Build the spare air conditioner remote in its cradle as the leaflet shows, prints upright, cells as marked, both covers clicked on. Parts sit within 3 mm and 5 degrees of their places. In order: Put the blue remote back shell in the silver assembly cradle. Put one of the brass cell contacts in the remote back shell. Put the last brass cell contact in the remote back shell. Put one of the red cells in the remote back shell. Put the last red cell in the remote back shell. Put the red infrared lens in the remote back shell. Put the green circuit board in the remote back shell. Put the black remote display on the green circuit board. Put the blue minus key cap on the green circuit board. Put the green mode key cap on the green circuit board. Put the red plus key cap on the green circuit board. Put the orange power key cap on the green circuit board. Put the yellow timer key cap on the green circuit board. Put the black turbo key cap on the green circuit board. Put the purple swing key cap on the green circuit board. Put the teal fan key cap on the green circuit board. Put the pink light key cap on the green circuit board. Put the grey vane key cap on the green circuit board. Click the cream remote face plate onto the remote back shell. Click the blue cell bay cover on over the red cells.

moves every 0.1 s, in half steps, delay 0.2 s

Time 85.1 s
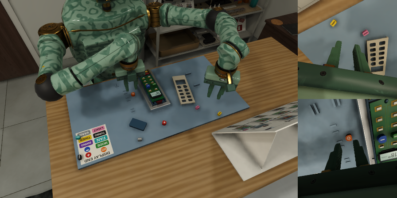C552 R476654386499600500596501529026e415621359 L560650372501600500404501528026e568607443

R404482452 L384500451
R399494452 L379498449
R402498453 L379500449
R410498456 L384504451
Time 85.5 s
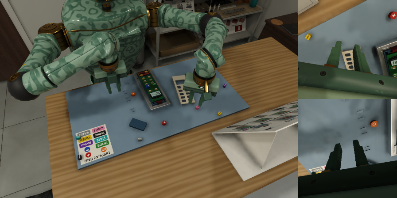C552 R458649378500600501596500529026e397617356 L539650363501600500404501528026e559607433

R433500466 L405516460e435518450
R458500480 L433530471
R482500492 L466532485
R493498498 L487526494
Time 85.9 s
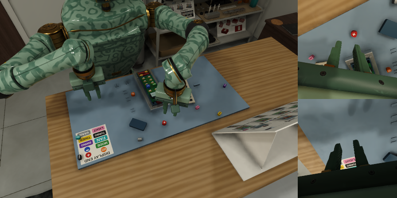C552 R441649370500600501596499529026e376617358 L516653353501600501404501528026e544608420

hold
hold
L501500502
hold
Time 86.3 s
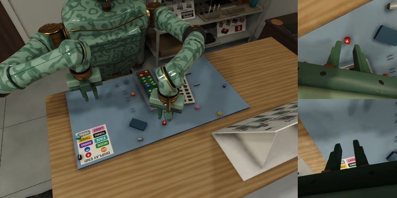C552 R440649369500600501596500529026e373617359 L513657351501600500404501528026e541612417

hold
L501508502
L501518502
L501528502
